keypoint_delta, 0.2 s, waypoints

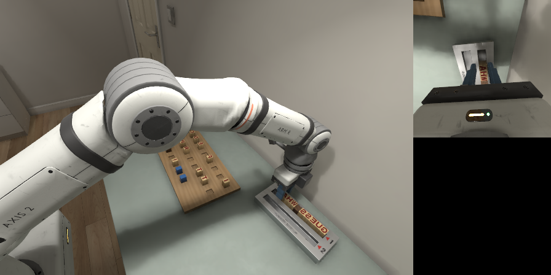R 240 518 359, 1 100 1, 82 -1 58, 27. Base. Camera 1417, 1 65 76, 100 -1 0

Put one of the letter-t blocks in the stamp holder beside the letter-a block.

R465477510495501499504501502 B500500500
